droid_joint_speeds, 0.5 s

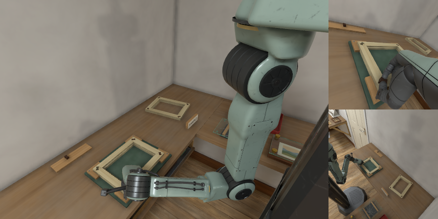R joints -54 -13 120 -42 -97 88, 394 194 34, 18 11 -98, 77 -64 7, 0, tips 22 41 128, 25 68 131, 8 53 78, -13 50 70. Torso joints 728. Base. Camera -25 414 720, 57 -62 -54, -73 -68 1

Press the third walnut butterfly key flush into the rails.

[-0.03, 0.18, 0.00, 0.09, -0.39, -0.23, 0.85, 0.000, -0.021, 0.000, -0.004, 0.026, -0.001, 0.000, -0.001, 0.016, 0.000, -0.002, 0.014, 0.000, 0.000, 0.000, 0.000]
